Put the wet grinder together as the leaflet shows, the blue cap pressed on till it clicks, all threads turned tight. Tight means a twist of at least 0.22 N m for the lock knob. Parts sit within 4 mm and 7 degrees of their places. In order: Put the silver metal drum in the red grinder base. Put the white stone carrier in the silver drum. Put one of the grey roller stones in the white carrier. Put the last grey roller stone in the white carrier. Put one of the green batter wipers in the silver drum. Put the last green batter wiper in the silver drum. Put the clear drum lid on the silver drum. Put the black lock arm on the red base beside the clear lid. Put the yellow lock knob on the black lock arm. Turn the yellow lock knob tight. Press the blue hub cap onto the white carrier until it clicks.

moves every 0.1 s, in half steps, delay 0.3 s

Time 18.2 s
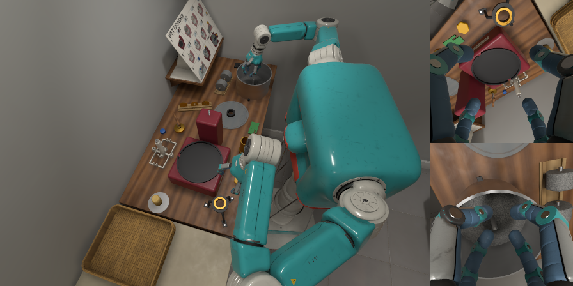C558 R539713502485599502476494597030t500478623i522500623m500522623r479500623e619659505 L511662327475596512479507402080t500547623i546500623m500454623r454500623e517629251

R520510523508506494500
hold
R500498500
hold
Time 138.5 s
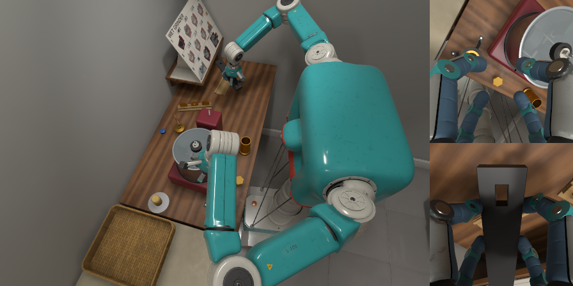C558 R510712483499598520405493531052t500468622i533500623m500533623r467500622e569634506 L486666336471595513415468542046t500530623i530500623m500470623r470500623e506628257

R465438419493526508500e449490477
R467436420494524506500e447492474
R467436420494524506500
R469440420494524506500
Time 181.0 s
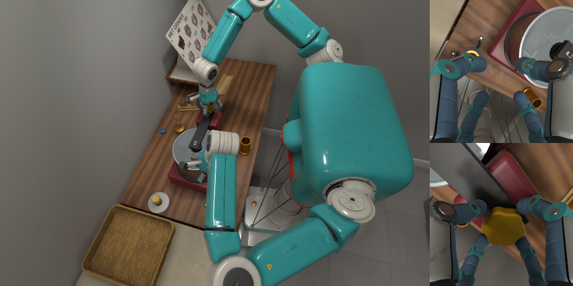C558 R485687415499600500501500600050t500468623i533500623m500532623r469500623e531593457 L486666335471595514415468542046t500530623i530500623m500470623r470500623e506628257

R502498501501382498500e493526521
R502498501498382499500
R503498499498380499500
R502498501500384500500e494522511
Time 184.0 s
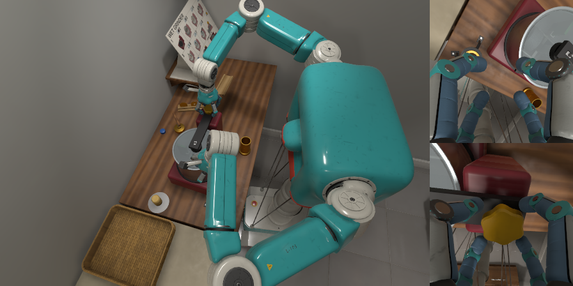C558 R485687415499600501584500554054t500466623i534500623m500534623r467500623e527619473 L486666335471595514415468542046t500530623i530500623m500470623r470500623e506628257

R502498501500502500500t500508500i494500500m500492500r508500500
R502498501500512500500t500510500m500490500r510500500e501492498
R502498501499548502500t500504500i494500500m500495500r505500500
R501496498499586502500i494500500m500495500r505500500
R503498499500604500500t500504499i494500498m500494498r505500499e499488491
R503498499500608500500t500512496i483500494m500483494r516500494
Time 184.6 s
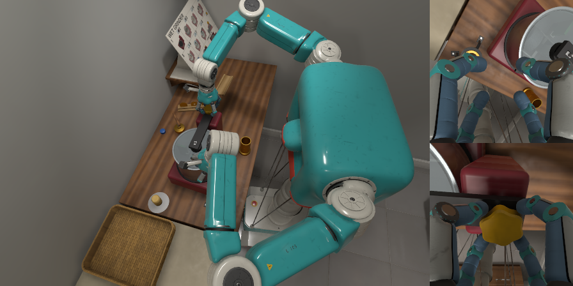C558 R485687416499600501595501532042t500472623i529500624m500528624r473500623e527618472 L486666335471595514415468542046t500530623i530500623m500470623r470500623e506628257

R503496499500608500500t500519492i474500487m500474487r525500487
R503496499499608502500t500520491i472500486m500472486r527500486e500488494
R503496499499608502500m500473486
R503496499500608500500e501484492
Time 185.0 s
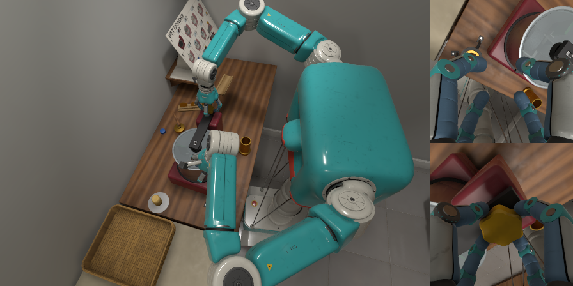C558 R485687416500600502589501454038t500474623i527500623m500526623r475500623e527616471 L486666335472595513415469542046t500530623i530500623m500470623r470500623e506628257

R503496499500608500500i474500487m500474487
R504496499502610501500
R504496499500608500500e501484492
R504496499500608500500
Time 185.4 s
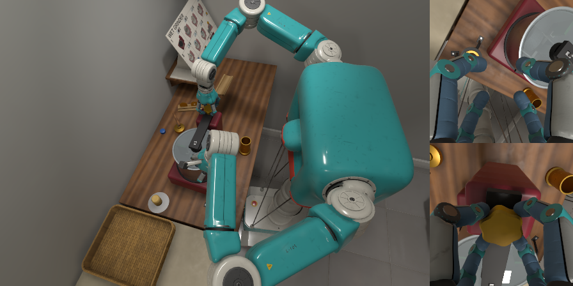C558 R485688416501600502537502407038t500474623i527500623m500525623r475500623e527613469 L486666336471595513415468542046t500530623i530500623m500470623r470500623e506628257

R505496497499608502500
R505496497499610502500e502484492
R505496497500608500500
R505496497500608500500
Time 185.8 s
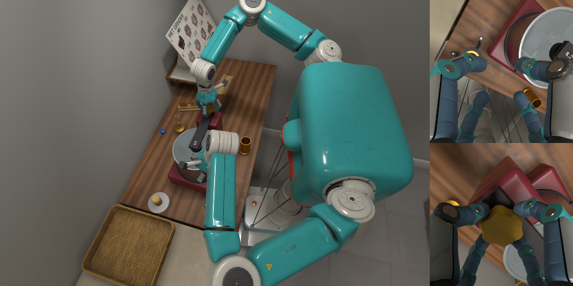C558 R485688416502600501457502410038t500474623i526500623m500525623r475500623e527610468 L486666336471595513415468542046t500530623i530500623m500470623r470500623e506628257

R505496497500608500500e504480489
R505496497500608500500
R504496495500608500500
R504496495499610502500e504478487
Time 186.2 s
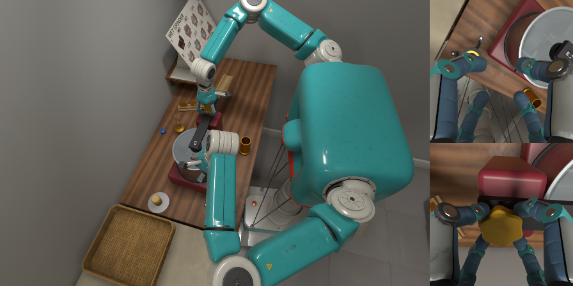C558 R485688416502600500405502469038t500474623i526500623m500525623r475500623e528606466 L486666336472595513415469542046t500530623i530500623m500470623r470500623e506628257

R504496495499612502500
R504496495500604500500
R504496495500566500500
R501496496499528502500e501490490
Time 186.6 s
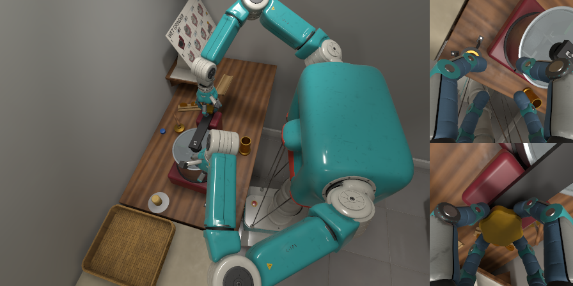C558 R485688416501600499412501547038t500474623i527500623m500526623r475500623e529601464 L486666336471595513415468542046t500530623i530500623m500470623r470500623e506628257

hold
hold
Rt500514494i480500492m500478491r521500491
Rt500505499i493500498m500492498r507500498
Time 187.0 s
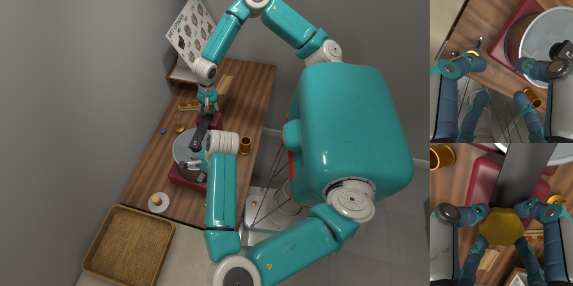C558 R485688416501600499428501569038t500475622i526500622m500526623r475500623e530599462 L486666336471595513415468542046t500530623i530500623m500470623r470500623e506628257

R501496496500504500500t500499500i501500500m500501500r499500500
Rt500498500i502500500m500502500r498500500
Rt500497500i503500500m500503500r498500500
R503492499500502500500t500496500i504500500m500503500r497500500
R502472501t500488500i512500500m500512499r488500499
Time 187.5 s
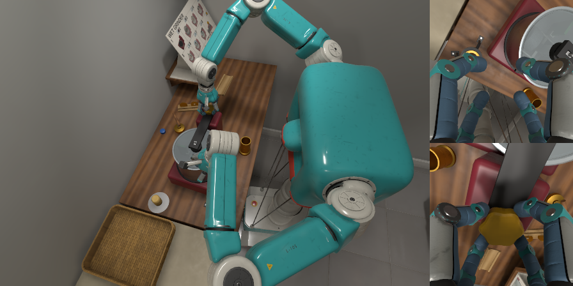C558 R485687416501600499429501570042t500473623i527500623m500529624r472500623e529599462 L486666335471595513415468542046t500530623i530500623m500470623r470500623e506628257

R503448503499500502500t500483500i517500500m500516499r482500499
R508442515499500510500m500514500r485500500
R515450530500502519500i509500500
R521458553502506526500t500497500
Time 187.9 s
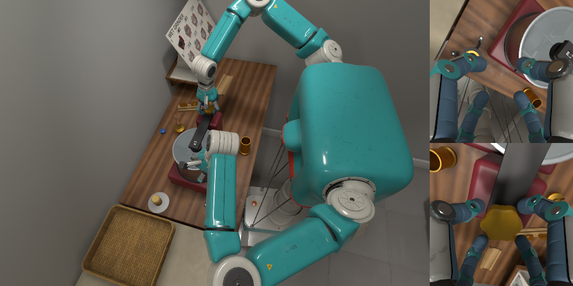C558 R485682416500600499429501571063t500462623i537500623m500538623r462500623e531597463 L486666335472595514415468542046t500530623i530500623m500470623r470500623e506628257

R523466571503508530500r499500500e574468558
R520476587503512530500e578480563
R514484597503514524500
R510492604504516514500e565528572
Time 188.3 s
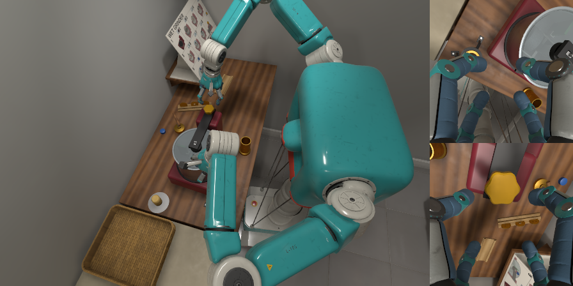C558 R489672429479598501434485574078t500454623i546500623m500546623r454500623e544590474 L486666335472595514415468542046t500530623i530500623m500470623r470500623e506628257

R507498607504516506500e553534562
R507502607504516499500e547530549
R507500606504516495500e541536543
R511498602505514491500e537534535
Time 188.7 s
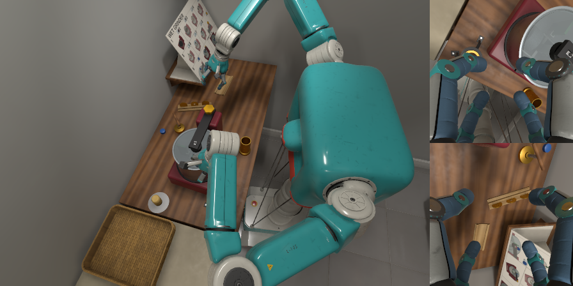C558 R490671452470595506445478581079t500454623i546500623m500546623r454500623e559594488 L486666336471595514415468542046t500530623i530500623m500470623r470500623e506628257

R511496602504514489500
R510494585501510490500
R509492564500506494500
R505494535
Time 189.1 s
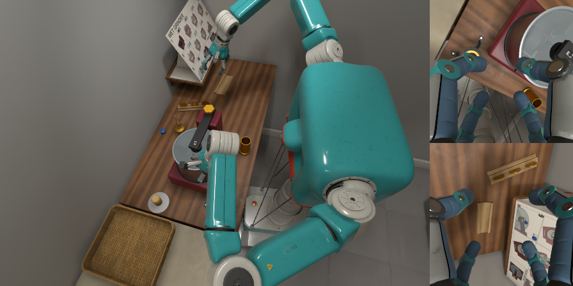C558 R492671472477597511452479585079t500454623i546500623m500546623r454500623e568600496 L486666336471595514415468542046t500530623i530500623m500470623r470500623e506628257

hold
hold
R501496498
hold
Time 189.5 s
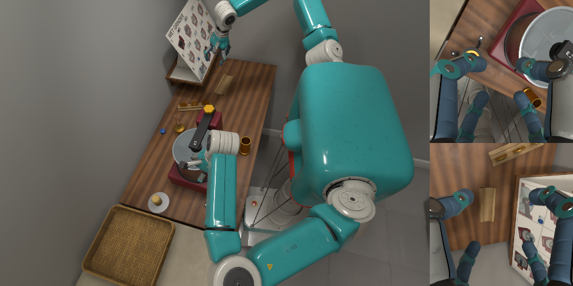C558 R493671481480597511454481586079t500454623i546500623m500546623r454500623e571602498 L486666335471595513415468542046t500530623i530500623m500470623r470500623e506628257

hold
B500500503
B500500510
B500500522
B500500534
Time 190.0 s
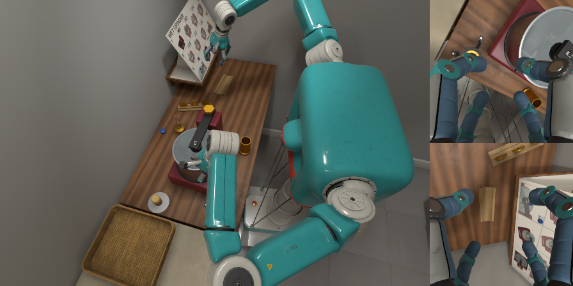C558 R493671481480597511454480586079t500454623i546500623m500546623r454500623e571602498 L486666335471595513415468542046t500530623i530500623m500470623r470500623e507628257

L503496497 B500502544
R499498497 B500503553
B500504561
L499500497 B500505568
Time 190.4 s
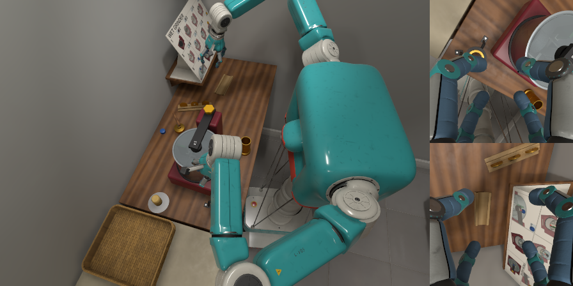C558 R483671472479597509446480582079t500454623i546500623m500546623r454500623e559602497 L489666327470595511412468534046t500530623i530500623m500470623r470500623e516628251

B500507573
R501498498 L503498499 B500510575
B500512575
B501514578
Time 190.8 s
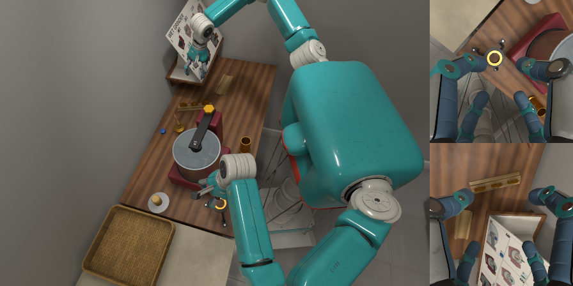C558 R465671453478597506433480572079t500454623i546500623m500546623r454500623e532602489 L496666311469595506407468519046t500530623i530500623m500470623r470500623e540628239

B502517578
B503519572
B503521561
B502523553
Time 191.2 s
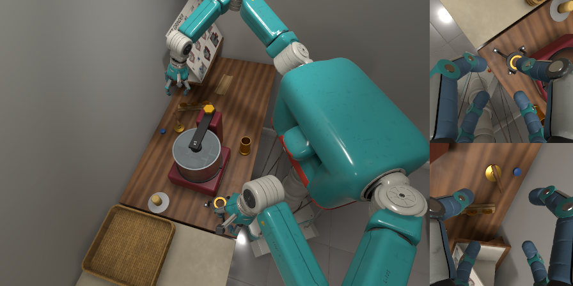C558 R445671419477597500417480552079t500454623i546500623m500546623r454500623e503602473 L513666290468595497405468494046t500530623i530500623m500470623r470500623e569628232

B502525544
B502527539
B501528529
R499498502 L498498499 B500530518
